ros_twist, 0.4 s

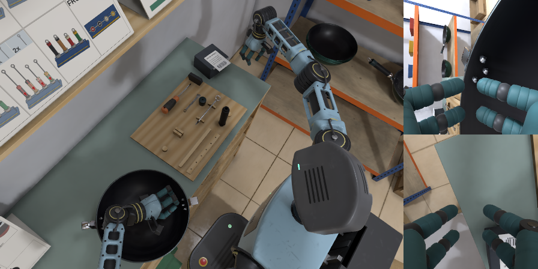R 518 -575 130, 0 0 -100, 24 97 0, 30, tips 19 -23 131, 19 23 131, -19 23 131, -19 -23 131. L 353 103 97, -37 -83 -42, 1 45 -89, 12, tips 19 14 109, 19 -14 109, -19 -14 110, -19 14 109. Base. Camera 187 306 1090, 23 -41 -88, -77 -63 9

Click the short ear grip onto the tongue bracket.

right_twist: {linear: {x: 0.000, y: 0.000, z: 0.000}, angular: {x: 0.00, y: 0.00, z: 0.00}}
right_gripper: {position: 0.030}
right_thumb: {thumb_x: 0.000, thumb_y: 0.000, thumb_z: 0.000}
right_index: {index_x: 0.000, index_y: 0.000, index_z: 0.000}
right_middle: {middle_x: 0.000, middle_y: 0.000, middle_z: 0.000}
right_ring: {ring_x: 0.000, ring_y: 0.000, ring_z: 0.000}
left_twist: {linear: {x: 0.017, y: -0.071, z: -0.001}, angular: {x: 0.01, y: 0.00, z: -0.18}}
left_gripper: {position: 0.012}
left_thumb: {thumb_x: 0.000, thumb_y: 0.000, thumb_z: 0.000}
left_index: {index_x: 0.000, index_y: 0.000, index_z: 0.000}
left_middle: {middle_x: 0.000, middle_y: 0.000, middle_z: 0.000}
left_ring: {ring_x: 0.000, ring_y: 0.000, ring_z: 0.000}
cmd_vel: {linear: {x: -0.002, y: 0.004}, angular: {z: 0.186}}
